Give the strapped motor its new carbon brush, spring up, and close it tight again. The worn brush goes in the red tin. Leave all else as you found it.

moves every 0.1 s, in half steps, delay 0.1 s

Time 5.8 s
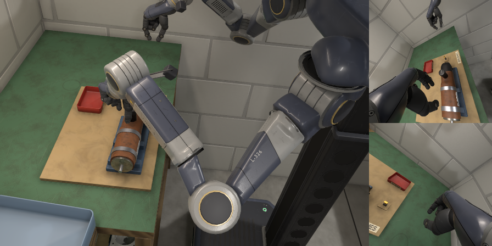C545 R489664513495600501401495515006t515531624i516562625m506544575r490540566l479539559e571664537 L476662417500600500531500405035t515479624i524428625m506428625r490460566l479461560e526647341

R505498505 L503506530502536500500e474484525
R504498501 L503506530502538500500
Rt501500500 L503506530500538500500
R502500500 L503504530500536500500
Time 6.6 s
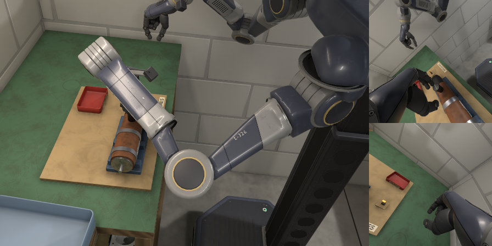C545 R490664515495600501401494515006t515532625i516562625m506544575r490540566l479539559e573664537 L477664431501600500475500403035t515479624i524428625m506428625r490460566l478461560e515641354

L503512528500538502500
L504514526500536502500
L504518524500536500500
L503522520500538500500e483482544
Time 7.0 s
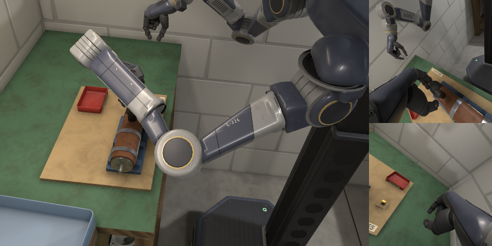C545 R490664515495600501401494515006t515532625i516562625m506544575r490540566l479539559e573664537 L477667437500600500449500414035t515479624i524428625m506428625r490460566l478461560e510638364

L502526514500538500500
L503526508500534500500
L503526504500532500500
L502516500500522500500
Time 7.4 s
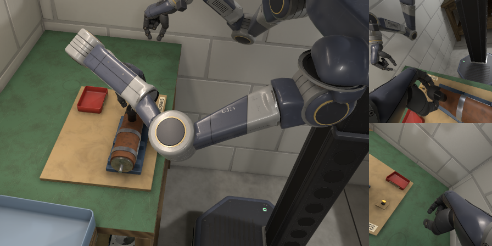C545 R490664515495600501401495515006t515532625i516562625m506544575r490540566l479539559e573664537 L477673441501600500427500431035t515479624i524428625m506428625r490460566l478461560e508636373

hold
hold
hold
hold
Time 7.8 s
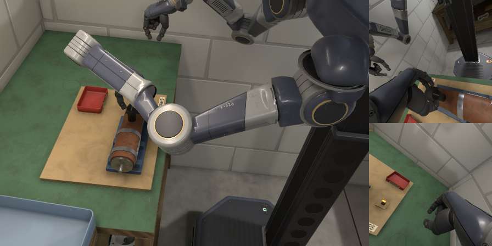C545 R490664515495600501401494515006t515532625i516562625m506544575r490540566l479539559e573664537 L477675441501600500421500439035t515479624i524428625m506428625r490460566l478461560e507635376

R502498498
R504496497 L504500497
hold
L503498495
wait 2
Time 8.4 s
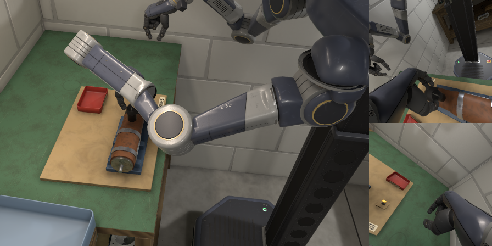C545 R490664515495600501401495515006t515532625i516562625m506544575r490540566l479539559e573664537 L477675441501600500421500439035t515479624i524428625m506428625r490460566l478461560e507635375

L502514500
L502530500500502502500
L502530498
L500522498
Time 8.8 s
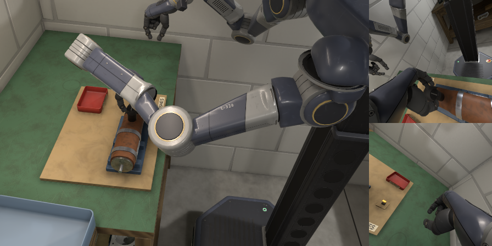C545 R490664515495600501401494515006t515532625i516562625m506544575r490540566l479539559e573664537 L477678441500600500421500439035t515479624i524428625m506428625r490460566l478461560e508637376

L502512498
hold
hold
Lt500495500i500504500m500504500
